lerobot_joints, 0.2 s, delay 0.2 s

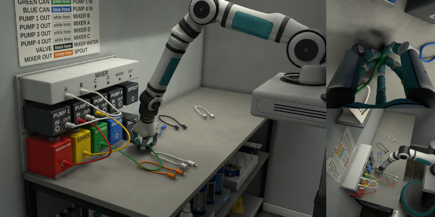R joints -3 67 88 115 -17 14, 682 -33 15, 30 -26 -92, -63 -78 1, 13, tips 0 -14 142, 23 -7 145, 8 11 142, -8 14 143, -16 -5 142. Torso joints 878. Base. Camera -117 1256 641, 46 -84 -29, -87 -49 3
{"j1.pos": -3.2, "j2.pos": 67.2, "j3.pos": 87.9, "j4.pos": 114.5, "j5.pos": -17.5, "j6.pos": 13.9, "grip.pos": 9, "thumb_x.pos": 0.0, "thumb_y.pos": -13.8, "thumb_z.pos": 142.1, "index_x.pos": 23.0, "index_y.pos": -6.7, "index_z.pos": 145.4, "middle_x.pos": 8.0, "middle_y.pos": 11.1, "middle_z.pos": 142.1, "ring_x.pos": -8.2, "ring_y.pos": 14.5, "ring_z.pos": 143.0, "little_x.pos": -15.7, "little_y.pos": -5.4, "little_z.pos": 141.7, "t1.pos": 878.3, "forward.pos": 0.0, "left.pos": 0.0, "turn_left.pos": 0.0}

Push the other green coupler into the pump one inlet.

{"j1.pos": -4.0, "j2.pos": 67.1, "j3.pos": 91.4, "j4.pos": 88.1, "j5.pos": -18.3, "j6.pos": 41.0, "grip.pos": 0, "thumb_x.pos": 0.0, "thumb_y.pos": -3.8, "thumb_z.pos": 136.0, "index_x.pos": -2.1, "index_y.pos": 0.3, "index_z.pos": 130.6, "middle_x.pos": -2.8, "middle_y.pos": -4.2, "middle_z.pos": 129.3, "ring_x.pos": 2.8, "ring_y.pos": -4.1, "ring_z.pos": 129.2, "little_x.pos": 3.5, "little_y.pos": 2.2, "little_z.pos": 129.7, "t1.pos": 877.9, "forward.pos": 0.1, "left.pos": -0.1, "turn_left.pos": 0.0}
